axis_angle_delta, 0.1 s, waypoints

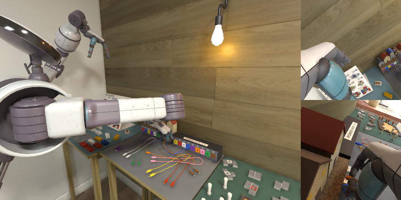R 795 -154 32, 25 -1 -97, -4 -100 0, 0, tips 23 45 133, 28 69 136, 9 56 79. L 542 251 647, 0 0 -100, -100 0 0, 119, tips 21 14 152, 30 -130 154, 6 -130 154. Base. Camera -18 -770 570, 71 67 -22, 69 -73 -2

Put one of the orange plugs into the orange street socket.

right position: 0.7 0.0 0.0; rotation: -0.21 -0.62 0.75 0.5; gripper: 0.1; thumb: 0.2 1.2 -0.6; index: 0.2 -1.3 -0.8; middle: 0.0 -0.1 0.1
left position: 0.1 0.0 0.0; rotation: 0.36 0.81 0.47 0.2
base: 0.0 0.0 0.0
